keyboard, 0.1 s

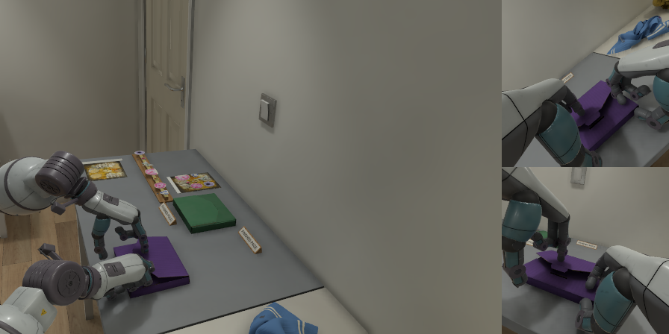R -226 695 800, 3 88 48, 83 -29 48, 9, tips 24 38 133, 26 81 136, 9 54 93. L -267 655 894, 9 100 2, -96 9 -26, 54, tips 23 -7 153, 22 -109 157, 9 -54 93. Base. Camera 713, 4 40 91, 100 -9 0

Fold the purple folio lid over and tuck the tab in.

R> a1 x1 index 0 -1 -1 L> a1 f1 s2
